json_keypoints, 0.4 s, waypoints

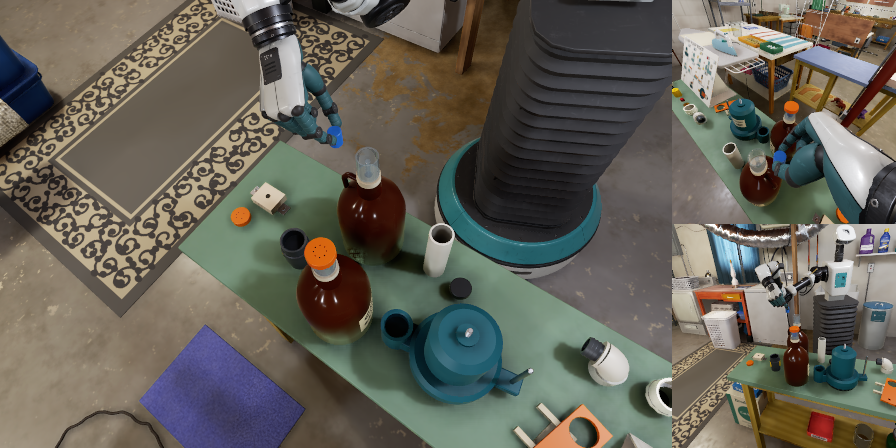R 534 -464 335, -1 50 -87, 100 -3 -3, 8, tips 15 30 124, 16 60 125, 7 45 63, -10 43 56, -22 41 51. Base. Camera 923 -320 817, -44 -19 -88, -21 97 -11
{"arm": {"points": [535.1, -524.3, 439.4, 520.6, -463.9, 335.8, 548.3, -464.8, 335.1], "thumb": [14.9, 30.1, 124.2], "index": [15.5, 60.3, 125.3], "middle": [6.6, 45.3, 62.9], "ring": [-9.7, 42.5, 55.5], "little": [-21.8, 41.4, 50.6]}, "base": [0.0, 0.0, 0.000]}

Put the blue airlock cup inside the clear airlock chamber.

{"arm": {"points": [535.2, -523.0, 440.0, 525.6, -462.6, 336.2, 545.6, -462.7, 336.2], "thumb": [16.7, 45.1, 120.0], "index": [17.5, 46.2, 120.4], "middle": [6.5, 45.0, 63.3], "ring": [-9.8, 42.0, 56.1], "little": [-21.5, 41.5, 50.6]}, "base": [0.1, 0.2, 0.000]}
